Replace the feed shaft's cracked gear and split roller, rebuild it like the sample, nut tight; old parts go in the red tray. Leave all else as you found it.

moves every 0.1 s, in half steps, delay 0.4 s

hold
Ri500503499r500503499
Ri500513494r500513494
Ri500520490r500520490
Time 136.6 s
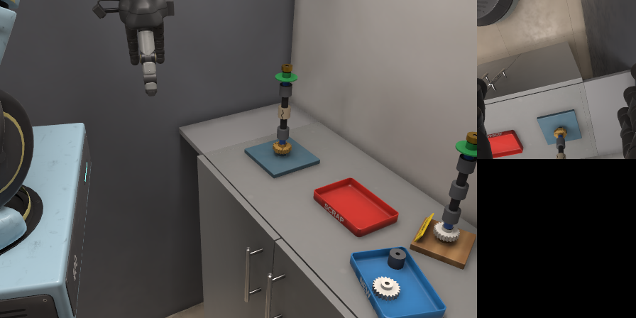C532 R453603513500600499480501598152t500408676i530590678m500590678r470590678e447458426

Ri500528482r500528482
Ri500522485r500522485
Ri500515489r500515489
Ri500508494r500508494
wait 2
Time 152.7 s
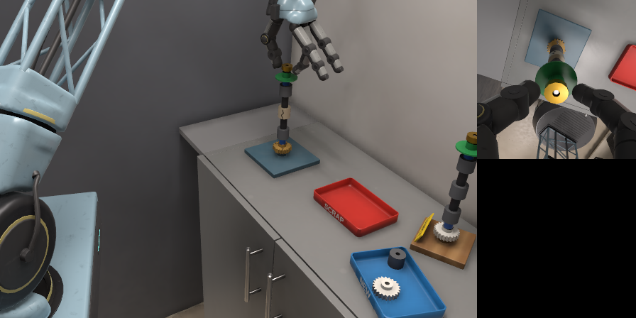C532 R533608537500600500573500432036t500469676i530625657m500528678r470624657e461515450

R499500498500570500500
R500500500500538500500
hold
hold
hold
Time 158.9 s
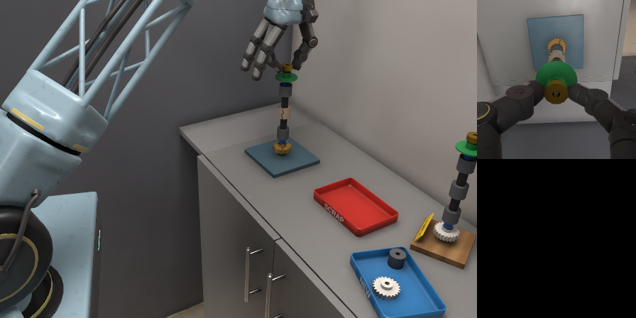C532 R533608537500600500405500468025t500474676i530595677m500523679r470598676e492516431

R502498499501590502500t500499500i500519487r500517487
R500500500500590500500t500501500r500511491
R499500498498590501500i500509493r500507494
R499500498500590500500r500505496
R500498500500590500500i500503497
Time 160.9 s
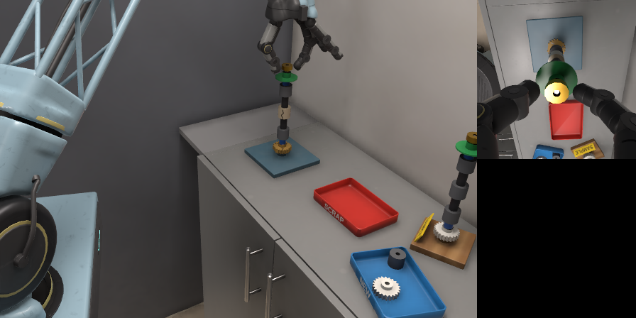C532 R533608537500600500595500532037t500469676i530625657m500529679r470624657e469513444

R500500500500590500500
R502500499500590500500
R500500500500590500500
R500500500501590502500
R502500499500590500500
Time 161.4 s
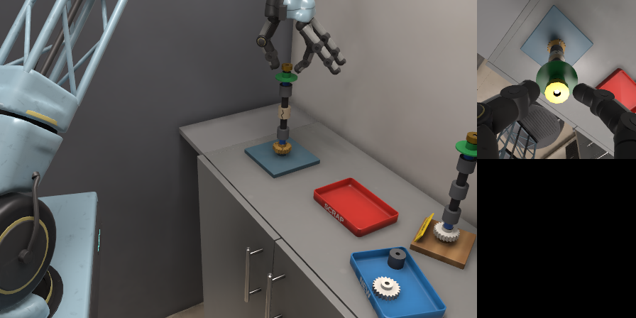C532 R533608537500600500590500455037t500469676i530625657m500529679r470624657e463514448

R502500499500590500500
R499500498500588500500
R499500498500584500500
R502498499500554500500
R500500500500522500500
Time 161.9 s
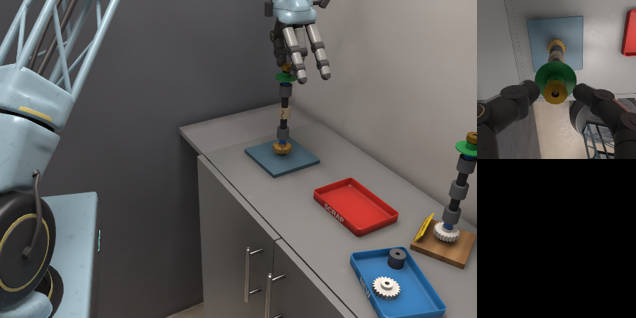C532 R533608537500600500531500405037t500469676i530624657m500529679r470624657e459516452

hold
hold
hold
R500498500500508500500t500504500m500495500
R500498500500516500500t500506500m500494500
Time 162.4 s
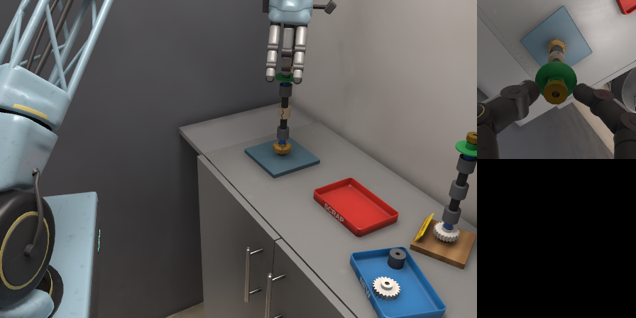C532 R533608537500600500484500401037t500469676i530624657m500529679r470624657e455517455

R498500501500520500500m500494500e491506508
R500500500500518500500t500506500m500494500
R500500500500514500500t500506500m500494500
Rt500505500m500494500
R502498499500492500500t500502499m500496498
R502498499500474500500t500504498i500496503m500492496r500497502
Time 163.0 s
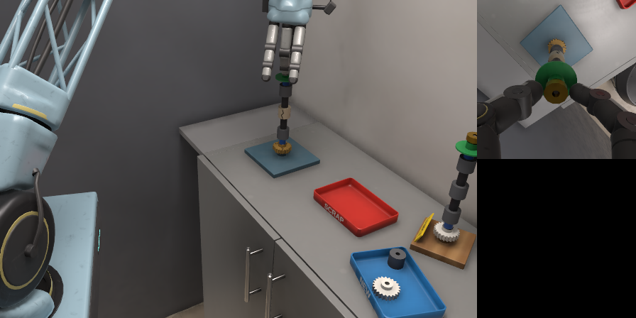C532 R533608537500600500478500403029t500472676i530624657m500525679r470624657e454518455

R500500497500446500500t500507497i500493506m500488495r500493506
R499498498500424500500i500493506r500493506
R500498500500410500500i500492506r500492506
R500498500500406500500i500492506r500492506
R500498500500406500500i500492506r500492506
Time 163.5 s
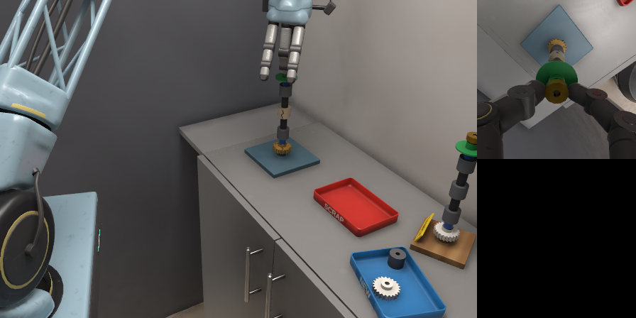C532 R533608538500600500477500403022t500476676i530624658m500522679r470624658e454518456

R499498498500408500500i500492505r500492505
R499498498500408500500i500492505r500492505
R500498500502408499500i500492505r500492505e517492486
R500498500502406499500i500492505r500492505
R499498498500406500500i500493504r500493504
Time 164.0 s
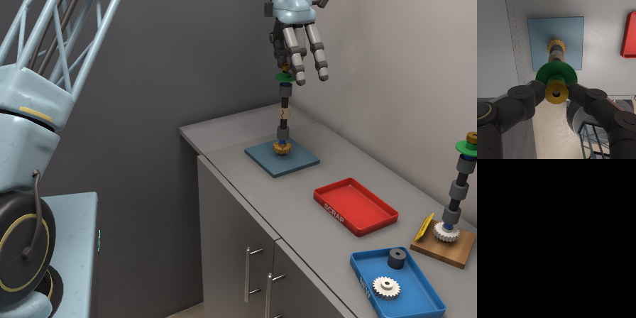C532 R533608538500600500549500413021t500476676i530612667m500521678r470613667e459516452

R500498500500408500500
R500498500500408500500
R499496498500408500500
R499498498500406500500i500498501r500499500
R499498498500406500500
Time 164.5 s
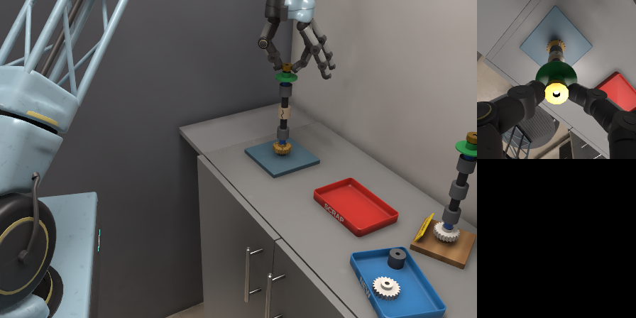C532 R533608537500600500597500475021t500477676i530601674m500521678r470601674e464514448

R499498498500408500500r500498500
R500498500500408500500r500497501
R499498498500408500500
R499498498500406500500e517498489
R499498498499408498500
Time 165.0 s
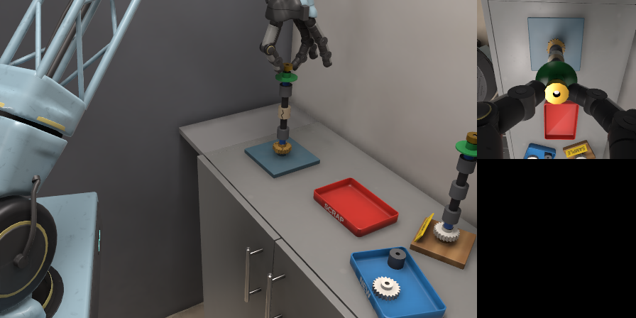C532 R533608537500600500585500553021t500477676i530598675m500521678r470598675e470513444

R497498500499408498500
R499498498500408500500
R499498498500406500500
R499498498500406500500
R499498498500406500500
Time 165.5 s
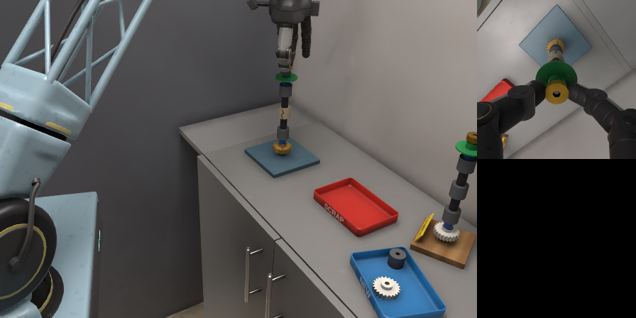C532 R533608538500600500528500596021t500477676i530597676m500521678r470595676e475512441

R499498498500408500500
R499496498500408500500
R499496498499408498500
R499498498500408500500
R499498498500406500500
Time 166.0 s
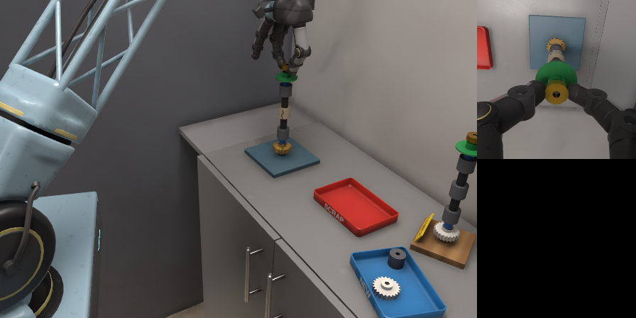C532 R533608538500600500443500582021t500477676i530597676m500521678r470595676e481513437

R499498498500406500500
R500498500500408500500
R499498498500408500500
R499498498500414500500
R499498498502442499500
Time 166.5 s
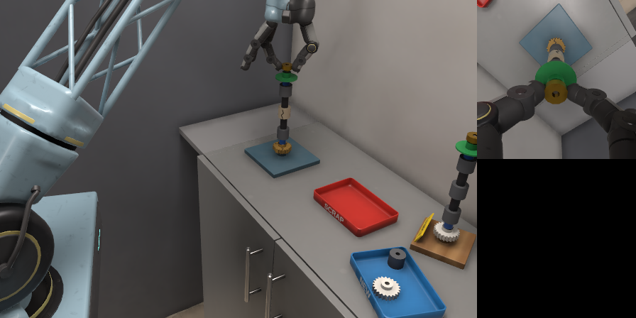C532 R533608538500600500401500516021t500476676i530597676m500520678r470595676e488515434

R500498500
hold
hold
hold
hold
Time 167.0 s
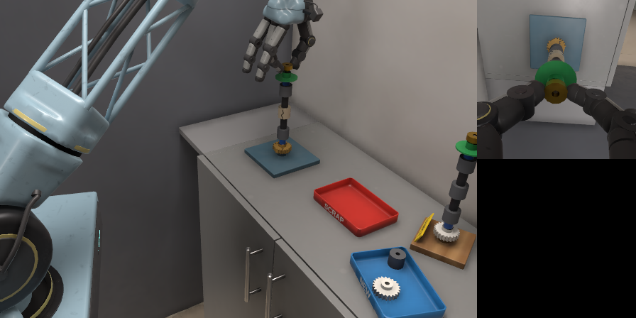C532 R533608538500600500416500447021t500476676i530597676m500520678r470595676e493517431

R500496500
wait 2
Rt500506498m500492497
R499496498500502500500t500502499m500497499
R499496498500512500500t500499500m500501500
R499496498500526500500
R500498500500552500500t500499500m500501500
R502500499500574500500t500499500m500501500
R502500499500586500500t500497500m500503500
